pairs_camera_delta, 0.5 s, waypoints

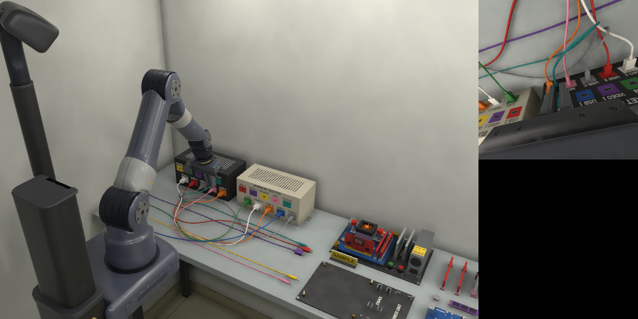R -109 93 1775, 15 75 65, -84 -25 48, 8. Base. Camera 1825, -1 -88 -48

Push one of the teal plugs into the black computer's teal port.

position x=+4 y=-3 z=+4 rotation rx=+0.4 ry=-0.1 rz=+0.2 grip=-8 | base forward=+0 left=+0 turn_left=+0.0
